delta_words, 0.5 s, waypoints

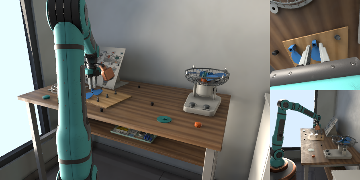R -268 387 1226, -5 100 3, 60 0 80, 24. Base. Camera 441, 0 32 95, 100 0 0

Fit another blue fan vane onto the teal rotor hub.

R left 1 down 6 tipaway 0 close 24 B500500500
